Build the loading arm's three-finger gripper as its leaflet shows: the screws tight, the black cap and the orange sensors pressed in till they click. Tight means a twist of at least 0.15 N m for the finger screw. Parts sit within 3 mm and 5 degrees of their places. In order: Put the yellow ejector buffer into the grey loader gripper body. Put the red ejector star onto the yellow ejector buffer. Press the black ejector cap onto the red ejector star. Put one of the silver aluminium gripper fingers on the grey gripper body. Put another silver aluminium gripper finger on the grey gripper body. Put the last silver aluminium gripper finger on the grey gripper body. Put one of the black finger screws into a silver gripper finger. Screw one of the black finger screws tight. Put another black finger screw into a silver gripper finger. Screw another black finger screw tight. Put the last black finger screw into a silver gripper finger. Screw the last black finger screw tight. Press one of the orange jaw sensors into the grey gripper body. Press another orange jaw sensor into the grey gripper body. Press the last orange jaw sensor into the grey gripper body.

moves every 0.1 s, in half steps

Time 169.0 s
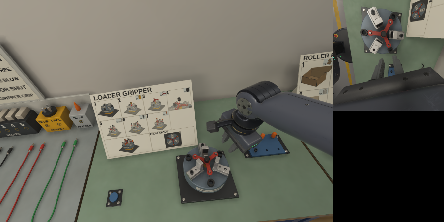C546 R540624324492599514453484587026e577532245

R594536542501438486500
R593542540499438484500
R587550537498438486500
R580556535495436488500
R576566534491432490500
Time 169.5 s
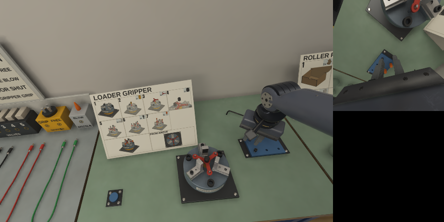C546 R564636335497600509412493546026e580536257

R568572530489432491500
R551568521492440494500
R536556513492450497500
R522540507495466497500
R512524505497480500500
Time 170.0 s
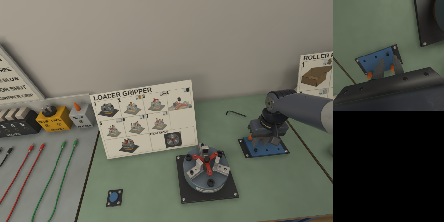C546 R576652340500600500400500500026e583543273

R506508500500490500500
hold
R500498497
hold
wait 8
R500516497
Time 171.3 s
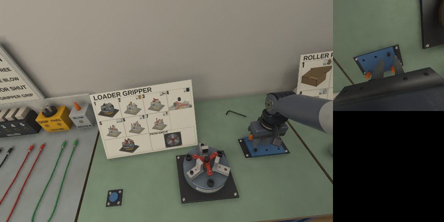C546 R577654340500600500400500494026e583544274

R500532497
R499538499
R499534499
R501528499
R501520499
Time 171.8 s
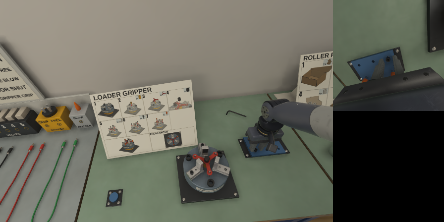C546 R577663340500600500400500494026e582547278

R501510499
hold
hold
R501498499500500500474
hold
hold
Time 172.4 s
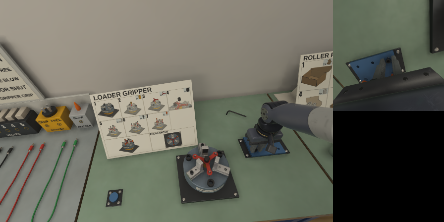C546 R577664340500600500400500494016e582548279

hold
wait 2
R500498497
R500492497
R501482499
R501470499
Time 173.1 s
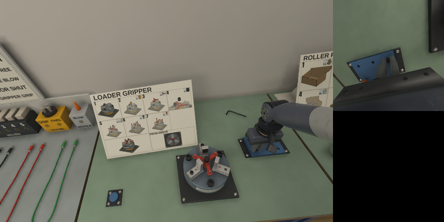C546 R577663340500600500400500494012e582547278

R501462499
R501462499
R501466499
R501480499
hold
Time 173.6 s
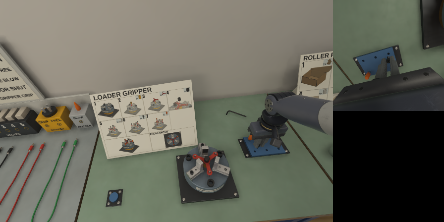C546 R577654340500600500400500494012e583544274

hold
hold
R493492493500482500500
R485486486500462500500
R477480480500442500500
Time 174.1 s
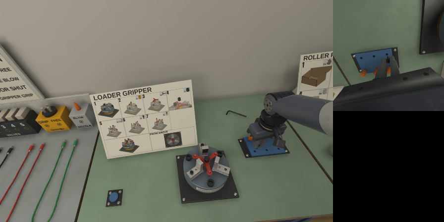C546 R575653339500600500403500475012e582543272

R470476476500426500500
R465470473499414501500
R463470471499410501500
R462472470499408501500
R462474470500406500500
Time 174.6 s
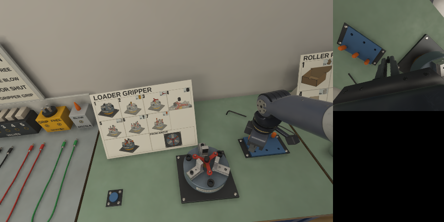C546 R565645331500600500452500412012e579539264

R463474471500406500500
R463472471500406500500
R462474470499406501500
R462476470500408503500
R462476470501408501500
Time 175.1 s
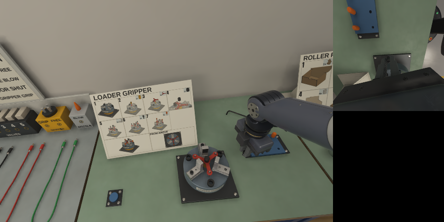C546 R554639324500600500537501407012e577536256

R461476468500406500500
R461478468500404500500
R462480470500406500500
R462480470500406500500
R462482470499408501500
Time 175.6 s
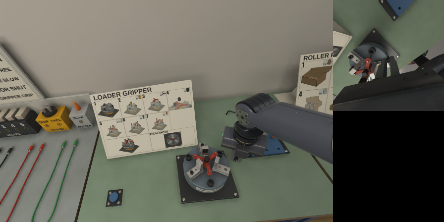C546 R543633316500600501595500470012e575534249

R465486473499414501500
R470490476500426500500
R477492480500444500500
R485498486497462500500
R493506493497480500500
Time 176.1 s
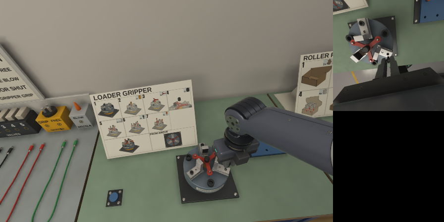C546 R536631310500600500597500524012e574533246

R499514499
R501514499
R501510499
R501504499501500501500
hold
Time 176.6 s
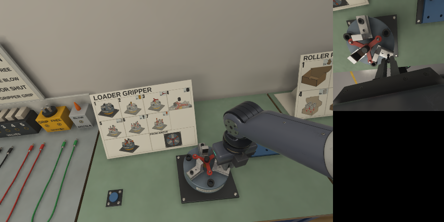C546 R536634310500600500597500525012e573533247

hold
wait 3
R503498503
R503500503
R503502503
R501504501
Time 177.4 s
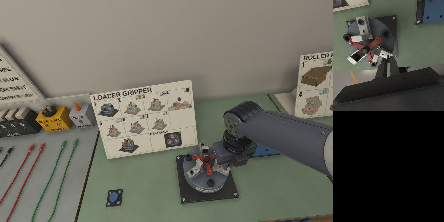C546 R536635311500600500597500525012e573534248

R501504499
R501506499
R501508499
R501510499
R501514499
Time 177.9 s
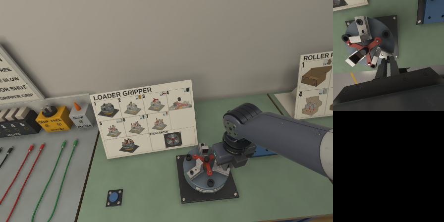C546 R536636311500600500597500525012e572534249

R501518499
R501516499
R501508499
R501502499500500500500
hold
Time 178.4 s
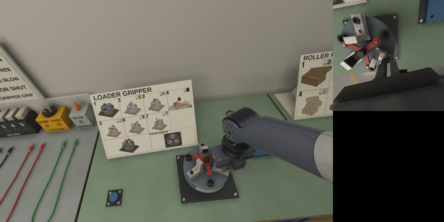C546 R536640311500600500597500525012e572534250

hold
R503500500500550500500
R503500500500600500500
R501500499500618500500
R501500499500618500500
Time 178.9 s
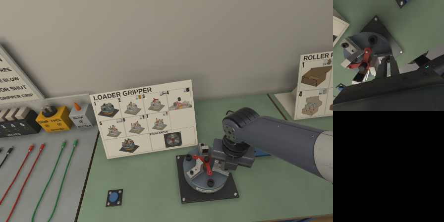C546 R536640311499600500590500457012e572534250

R501500499500618500500
R501500499500618500500
R501500499501620499500
R501500499501620499500
R501500499500618500500
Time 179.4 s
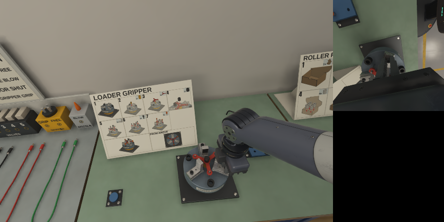C546 R536640311500600500502500400012e572534250

R501500499500620500500
R501500499500620500500
R501500499501620501500
R501500499501620501500
R501500499500618500500
